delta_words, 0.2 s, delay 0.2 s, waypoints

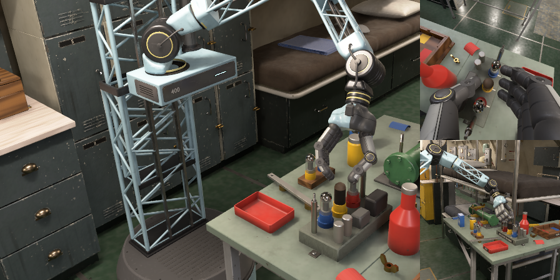R 267 667 1084, -34 75 -57, -88 -4 48, 38, tips 0 -32 176, 30 29 178, 0 30 178, -30 30 178. Camera 826, -4 45 89, 100 9 0

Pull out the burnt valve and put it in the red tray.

R down 11 near 2 tipnear 1 close 1t500500500i500500500m500499500r500501500
